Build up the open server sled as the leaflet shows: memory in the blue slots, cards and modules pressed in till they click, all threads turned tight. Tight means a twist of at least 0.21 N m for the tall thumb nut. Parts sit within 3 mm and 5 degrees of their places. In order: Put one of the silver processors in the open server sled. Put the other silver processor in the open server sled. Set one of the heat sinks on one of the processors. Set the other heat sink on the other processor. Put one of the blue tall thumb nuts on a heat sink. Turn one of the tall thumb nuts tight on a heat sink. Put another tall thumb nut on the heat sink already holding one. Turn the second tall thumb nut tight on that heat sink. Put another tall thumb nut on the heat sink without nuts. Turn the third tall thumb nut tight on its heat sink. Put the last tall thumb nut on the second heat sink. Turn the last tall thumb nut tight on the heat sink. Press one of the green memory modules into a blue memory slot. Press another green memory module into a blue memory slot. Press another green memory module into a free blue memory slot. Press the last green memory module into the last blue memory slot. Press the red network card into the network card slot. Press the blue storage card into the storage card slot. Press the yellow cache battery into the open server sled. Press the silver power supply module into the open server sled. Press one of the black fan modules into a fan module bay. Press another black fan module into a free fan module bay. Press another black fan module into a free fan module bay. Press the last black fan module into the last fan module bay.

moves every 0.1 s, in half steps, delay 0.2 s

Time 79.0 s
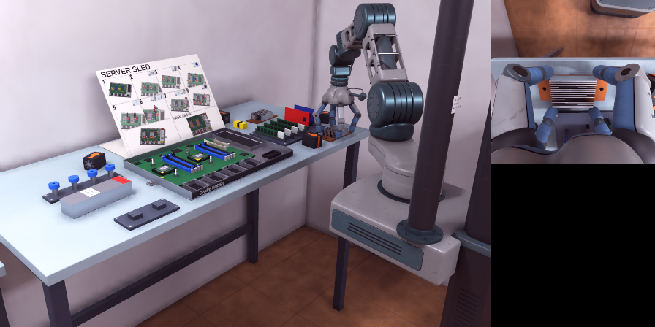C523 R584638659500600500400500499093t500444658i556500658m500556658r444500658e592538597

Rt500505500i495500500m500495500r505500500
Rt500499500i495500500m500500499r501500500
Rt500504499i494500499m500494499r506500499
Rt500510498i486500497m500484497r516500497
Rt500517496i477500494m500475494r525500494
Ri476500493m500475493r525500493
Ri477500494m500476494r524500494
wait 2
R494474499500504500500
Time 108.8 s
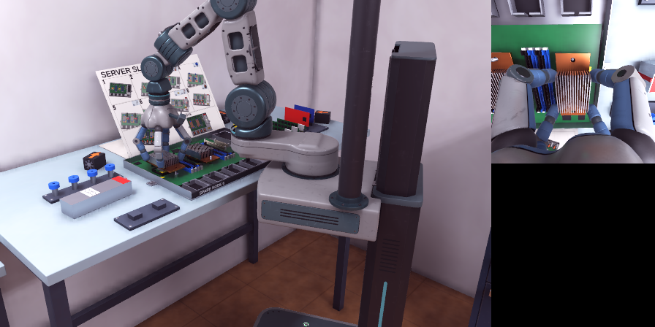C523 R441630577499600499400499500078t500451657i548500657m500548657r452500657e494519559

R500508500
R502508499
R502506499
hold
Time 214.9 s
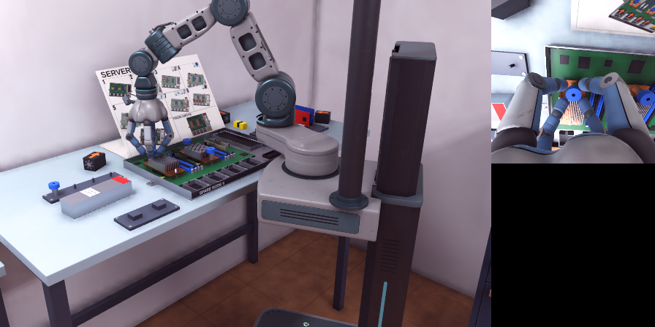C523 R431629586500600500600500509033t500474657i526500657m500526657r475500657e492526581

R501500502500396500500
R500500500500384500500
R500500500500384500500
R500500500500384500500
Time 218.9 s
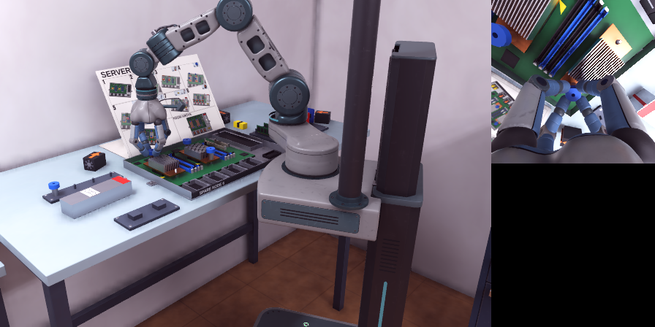C523 R431629587500600500420500440022t500480657i520500657m500520657r481500657e495530584

R501498497500616500500e500500500
R499498498500616500500
R499498498500616500500
R499498498500616500500
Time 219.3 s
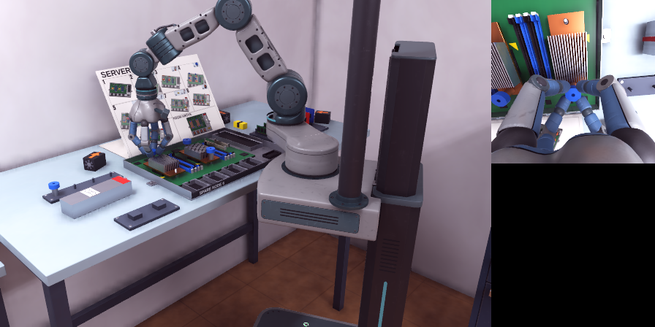C523 R431629587500600500402500520021t500480657i520500657m500520657r481500657e494529584

R499498498500616500500
R499498498501616502500
R499498498501616502500
R499498498500616500500e502500499
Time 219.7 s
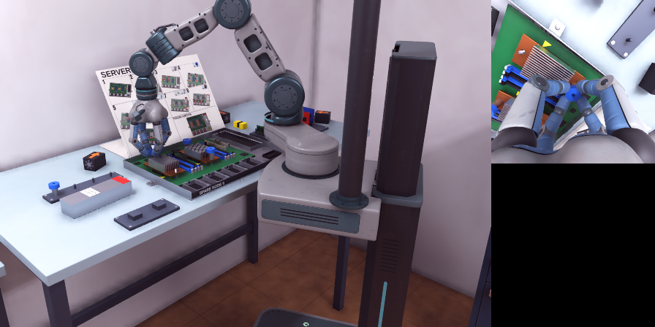C523 R431629587501600500449500586021t500480657i520500657m500520657r481500658e493528583

R499498498500618500500
R499496498500618500500
R499498498501616502500
R499498498501616502500
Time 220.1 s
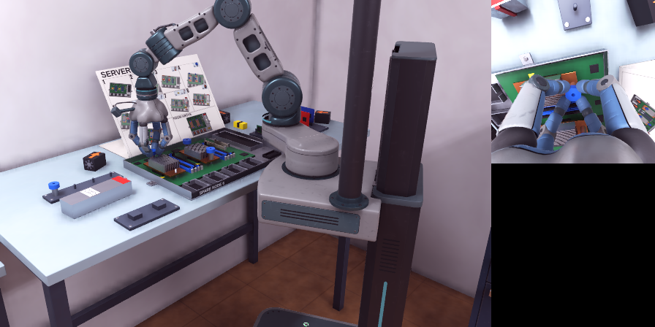C523 R431629586501600500530500596022t500480656i521500657m500520657r481500657e493528583

R499498498500616500500
R497498499500616500500e500498500
R500498500501592502500
R500498500501548502500i485499493m500487493r515499492
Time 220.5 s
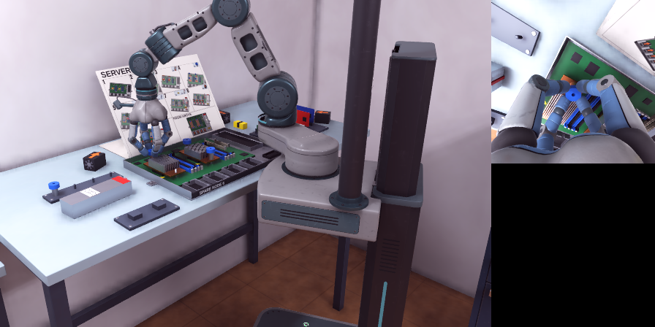C523 R431629586501600500591499542022t500480656i521500657m500520657r481500657e492526582

hold
hold
hold
Rt500504498i492499497m500493497r508499497
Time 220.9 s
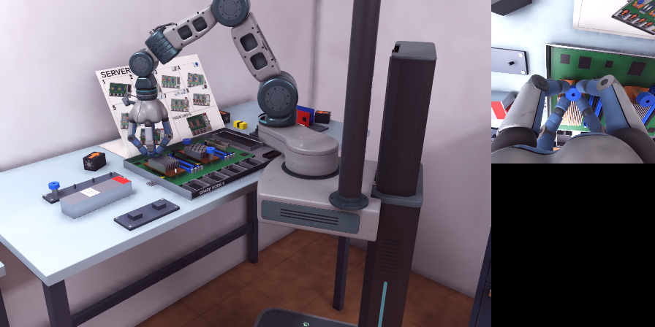C523 R431629586500600500599500512021t500480656i521500657m500520657r481500657e492526582

Rt500499500i501500500m500500501r501500500
Rt500498500i502500500m500502500r498500500
Rt500496500i504500500m500504500r496500500
Rt500496500i503500499m500504499r496500499
Rt500498500
R500500500t500498500i502500500m500502500r496500500
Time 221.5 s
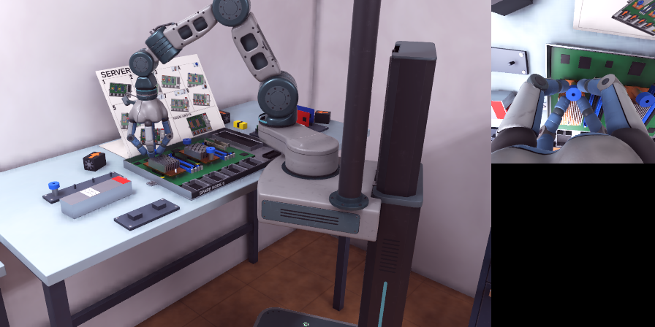C523 R431629586500600500599500513027t500477657i523500658m500523657r479500658e493526582

Ri502500500
R500500500500476500500m500501500
R500500500500430500500
R500500500500396500500t500499501
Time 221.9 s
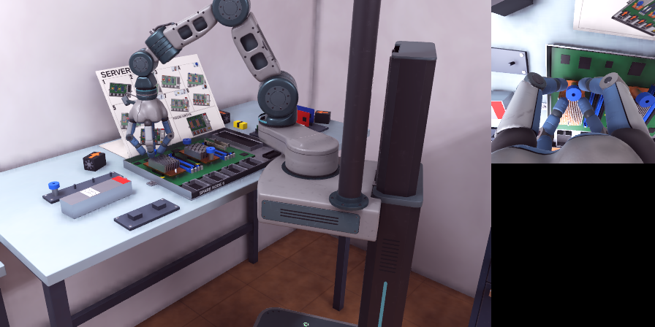C523 R431629586500600500599500514033t500474657i526500657m500526657r474500657e493526582

R500500500500384500500
R500500500499384498500
R500500500499384498500
R500500500500382500500m500501501
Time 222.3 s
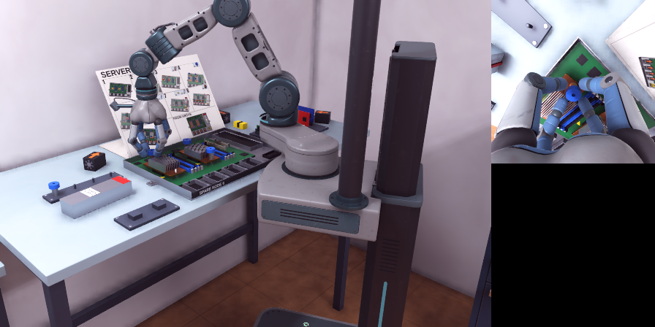C523 R431629586500600500565500576035t500473658i527500657m500526657r474500657e493527582

R500500500500382500500e507510507
R500498500500384500500
R501500502500384500500
R500500500498382501500
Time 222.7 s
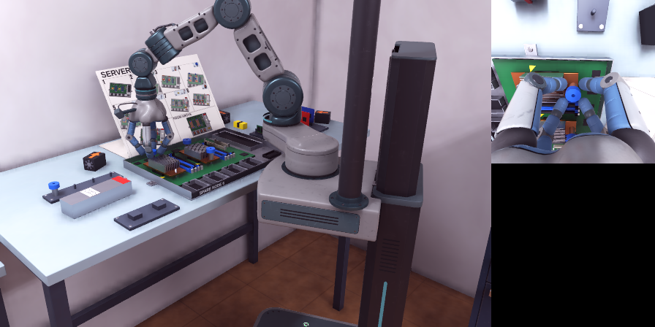C523 R431629586501600501487500599036t500473658i527500657m500527658r473500657e493528583

R499500498499382498500
R500498500499384498500
R500500500500384500500
R500500500500382500500
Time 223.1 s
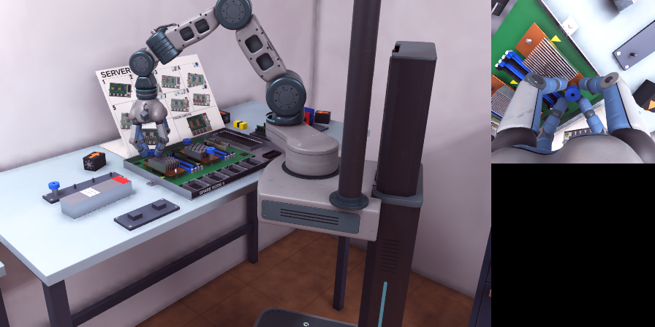C523 R431629586501600500417500556036t500473658i527500657m500527658r473500657e494529583

R501500502500382500500
R500500500500384500500
R500500500500384500500
R500500500500384500500e502508503
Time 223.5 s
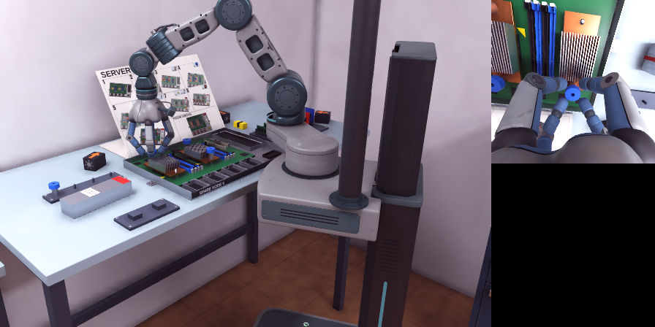C523 R431629586500600500403500475036t500473658i527500657m500527658r473500657e494529584

R500500500500382500500
R502500499500382500500
R500500500500382500500
R500500500500384500500
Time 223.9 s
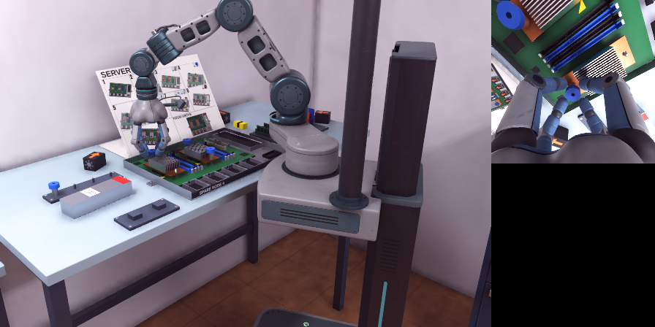C523 R431629586500600500454500411036t500473658i527500657m500527658r473500657e495530584

R500500500500384500500
R500500500500384500500
R500500500500382500500e504506502
R500500500500382500500t500505500i496500500m500494500r505500500
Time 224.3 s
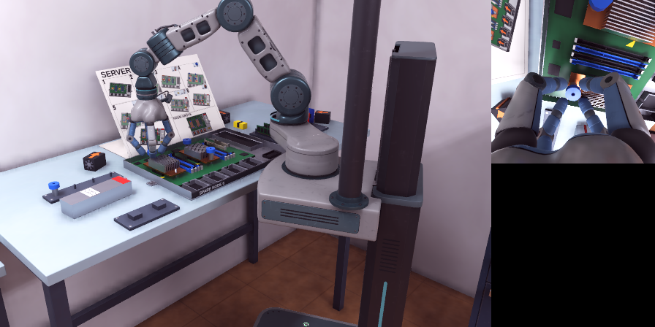C523 R431629586500600500535500406036t500473658i527500657m500527658r473500657e495530584

R500500500500384500500
R499500498500434500500t500506500i496500500m500494500r505500500
R500500500500522500500t500506500i495500500m500494500r505500500
R500500500500588500500t500506500m500494500r505500500
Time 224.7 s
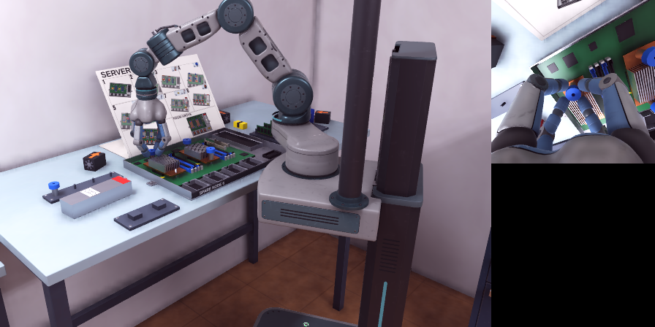C523 R431629586500600500592500461027t500477658i524500657m500523658r477500657e495531585

R500502500500614500500t500500499i495500500m500499499r505500500
R500502500500618500500t500504498i496500498m500494497r504500498e501502502
R500502500500618500500t500508496i491500495m500488494r509500495
R502502499502616499500t500512495i485500492m500483492r514500492
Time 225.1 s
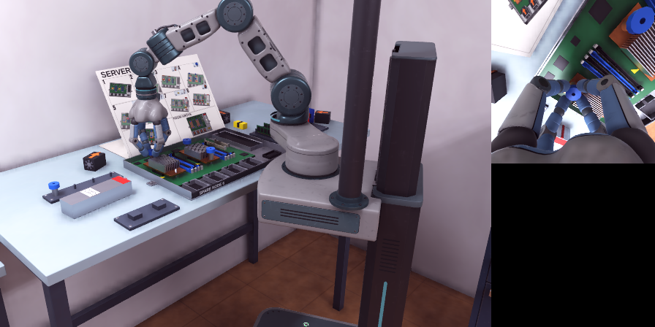C523 R431629586500600500554500416024t500479658i522500658m500521659r480500658e495530584

R502500499502616499500m500483492r515500492
R502500499500616500500
R502500499500616500500t500511495
R502500499500616500500e500502500
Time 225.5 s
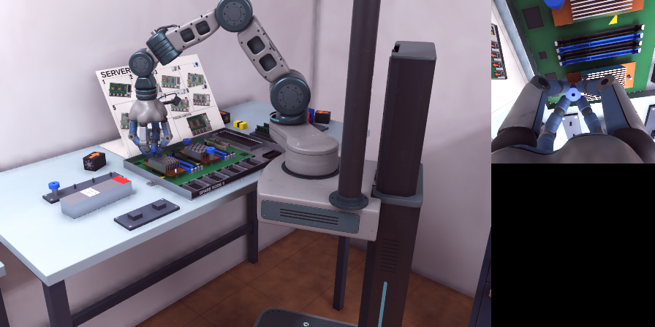C523 R431629586500600500474500403021t500480658i521500657m500520658r481500657e495530584

R501500497500616500500
R501500497500616500500
R499500498500616500500
R501500497500618500500
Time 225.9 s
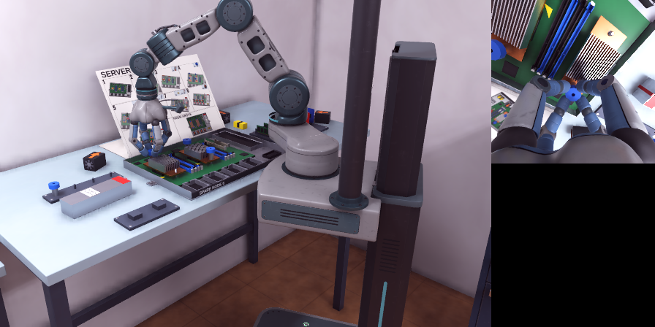C523 R431629587500600500411500455021t500480658i521500657m500520658r481500657e495530584

R501500497500618500500
R499500498500616500500
R499500498500616500500e500498500
R499500498500616500500
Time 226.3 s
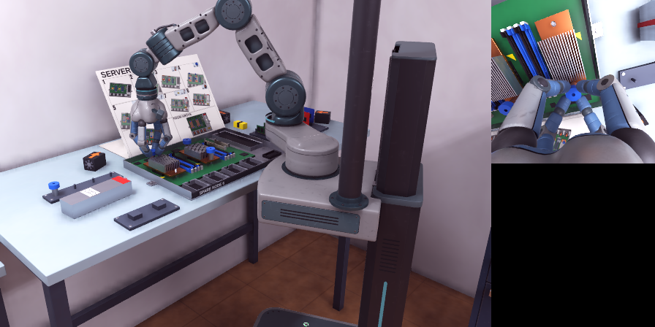C523 R431629587501600500407500536021t500481657i521500657m500520658r481500657e494529583

R499500498501616502500
R499500498501616502500
R499500498501616502500
R497500499500616500500e500500500
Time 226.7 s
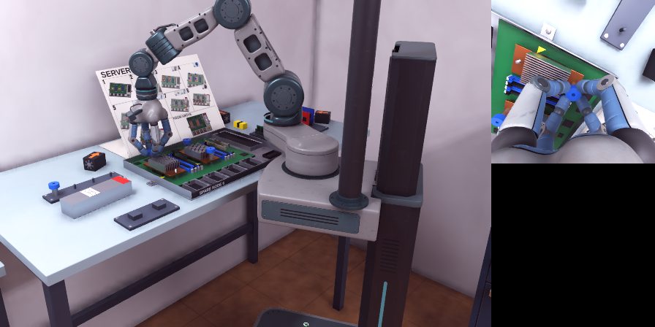C523 R431629586501600500464500593021t500481657i521500657m500520658r481500657e493528583

R497500499501618502500
R499498498501618502500
R499500498501616502500
R498500501500616500500
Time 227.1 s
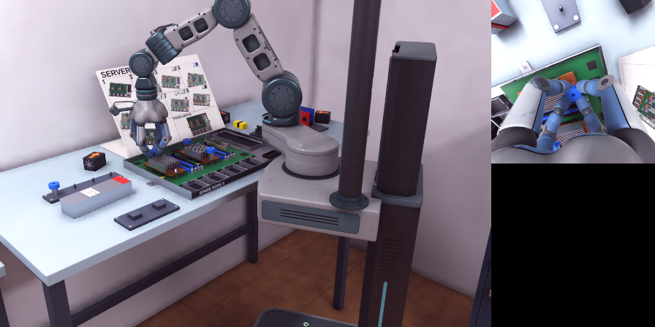C523 R431629586501600500545500589021t500481657i521500657m500520658r481500657e493528583

R498498501500616500500
R500498500500592500500
R500498500501548502500e504502502
hold
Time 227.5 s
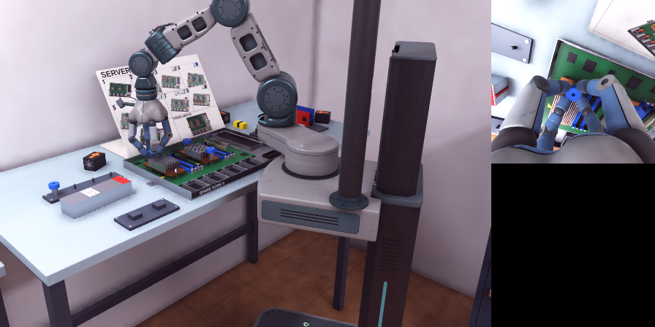C523 R431629586501600500596499528021t500481657i521500657m500520658r481500657e492526582

hold
hold
R500498500500500500500t500505498i493500497m500491496r507500497
R500498500500492500500t500499500i499500500m500499500r499500500
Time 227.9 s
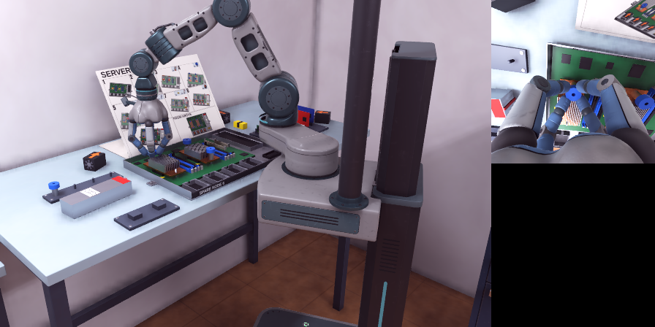C523 R431629586500600500599500516021t500480658i521500657m500520658r481500657e493527582

R500496500500454500500t500498500i502500500m500502500r498500500
R500498500500410500500t500496500i504500500m500504500r496500500
R500500500500388500500t500494499i507500499m500507499r494500499
R500500500500384500500i507500500m500506499r493500500
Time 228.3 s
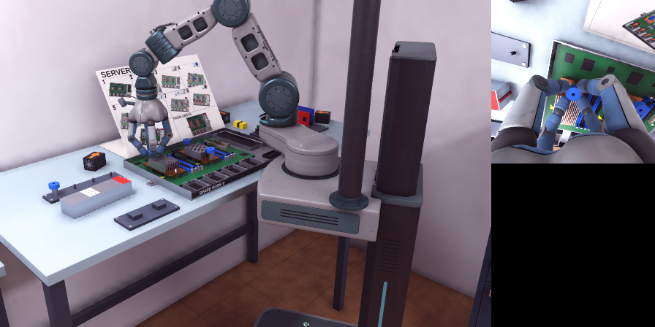C523 R431629586500600500593500537025t500478658i522500658m500522659r479500657e493527582

R500500500500382500500t500497500i503500500m500504499r496500500
R500500500500382500500i500500501m500501499
R500500500499382498500i498500500m500499500
R500500500499384498500
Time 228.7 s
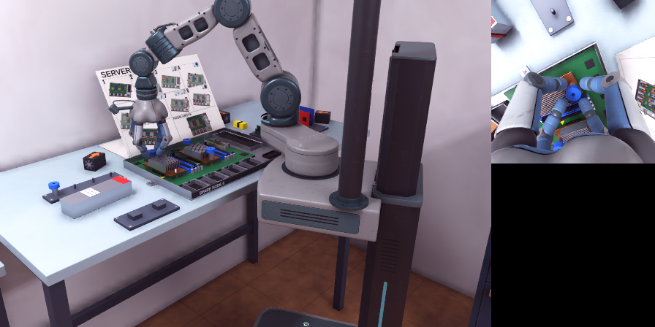C523 R431629586500600500535500594036t500473657i529500657m500528657r473500657e493527582

R500500500500384500500i499500500e504508507
R500500500500384500500
R501500502500382500500
R500500500499382498500
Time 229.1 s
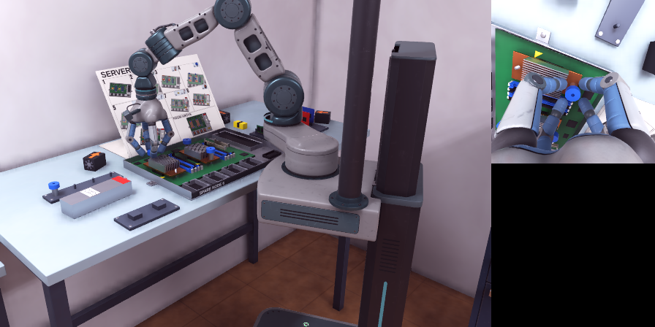C523 R431629586500600501453500588035t500473658i527500657m500527657r473500657e494528583

R499500498499382498500
R500500500500384500500
R500500500498384501500
R500500500500384500500
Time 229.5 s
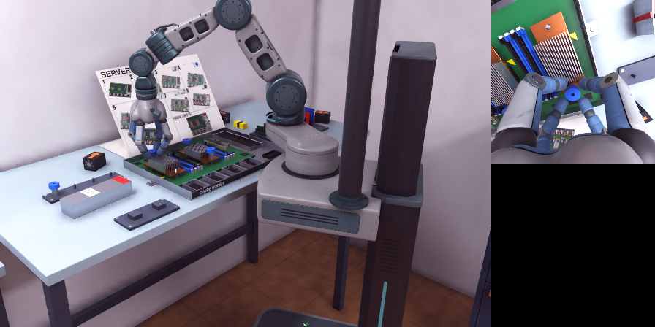C523 R431629586501600500403501524035t500473658i527500658m500527657r473500657e494529583

R500500500500382500500e504506502
R500500500500382500500
R500500500500384500500
R500500500500384500500
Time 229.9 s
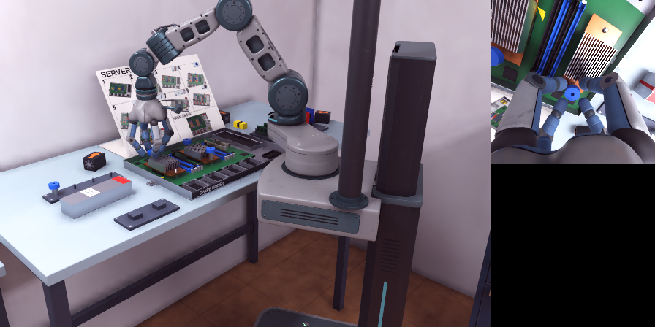C523 R431629586500600500418500443035t500473658i527500658m500527657r473500657e494529584

R500500500500382500500
R500498500500382500500
R500498500500384500500e504508502
R500500500500384500500
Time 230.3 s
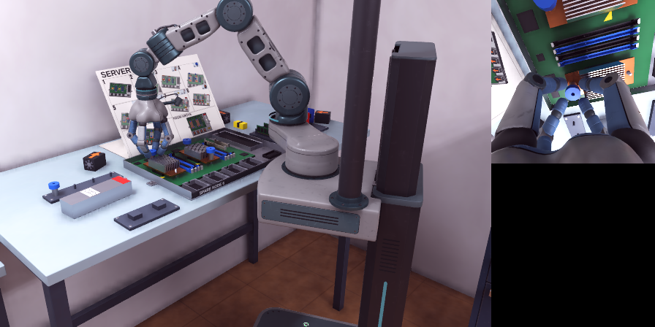C523 R431629586500600500487500401035t500473658i527500658m500527657r473500657e495530584

R503500501500384500500
R500500500500382500500t500505500i495500500m500495500r504500500
R500500500500382500500
R500500500500398500500t500505500i495500500m500495500r504500500
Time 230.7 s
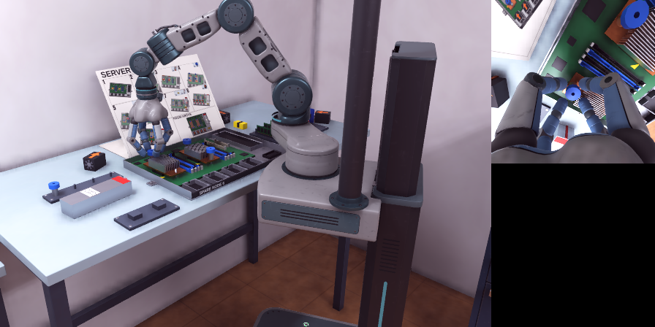C523 R431629586500600500565500424035t500473658i527500658m500527657r473500657e495531585

R500502500500478500500t500506500i495500500m500495500r504500500
R500502500500564500500i495500500m500495500r504500500
R500502500500610500500t500500499i500500499m500499500r504500501e501502502
R500500500500618500500t500499499m500500499r505500500
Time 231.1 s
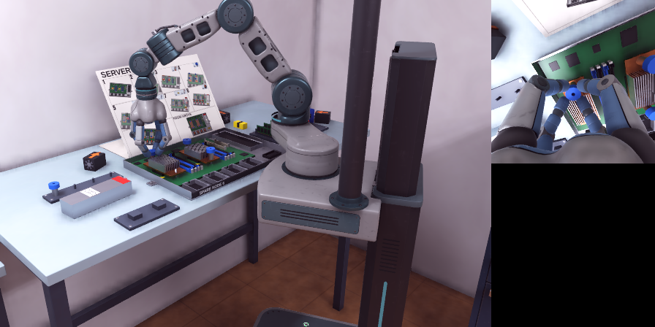C523 R431629586501600500590500456024t500479658i522500658m500521658r478500657e495531584

R500502500501618502500t500506498i493500497m500494497r503500498
R499502498500620500500t500510497i487500495m500488495r509500495
R500500500500620500500t500513495i482500493m500483493r514500493
R500500500500618500500t500513494i483500492m500483492r514500492
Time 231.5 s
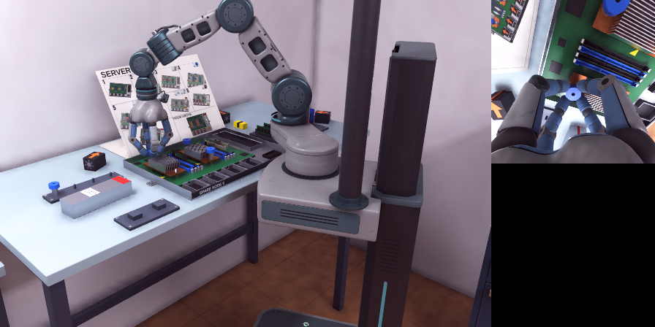C523 R431629586500600500527500404023t500479658i521500657m500521657r479500658e495531584

R500500500502618499500
R499500498500620500500e498504501
R500500500500620500500r514500493
R500500500500618500500
